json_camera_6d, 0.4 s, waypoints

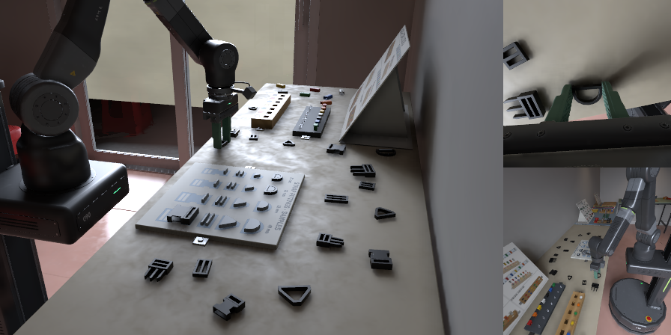R -79 -71 1239, 0 91 41, -42 37 -83, 40. Base. Camera 457, 0 -91 -41
{"arm": {"position": [-0.079, -0.071, 1.239], "rotation": [0.908, 0.170, -0.383, -0.419, 0.371, -0.829], "gripper": 0.040}, "base": [0.000, 0.000, 0.000]}

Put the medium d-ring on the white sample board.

{"arm": {"position": [-0.074, -0.097, 1.206], "rotation": [0.828, 0.228, -0.513, -0.561, 0.339, -0.755], "gripper": 0.029}, "base": [0.000, 0.000, 0.000]}
